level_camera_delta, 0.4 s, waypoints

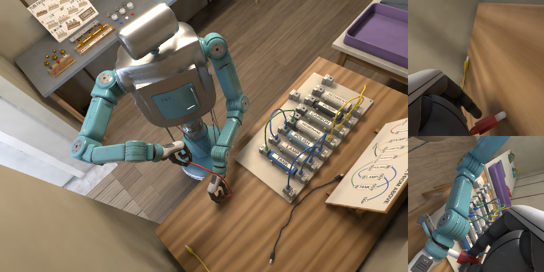R -235 835 343, 34 88 -32, 68 0 74, 3, tips 16 35 124, 16 60 125, 7 45 62. L -137 1114 261, 33 81 -49, 69 15 71, 17, tips 15 -24 124, 15 -69 125, 7 -43 74. Base. Camera 1147, -18 87 47, 98 20 0

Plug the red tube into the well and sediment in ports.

R500500500500500500497t502515495i502485495m500500500 L498500507491495508500t500500500i500500500m500500500 B500500500
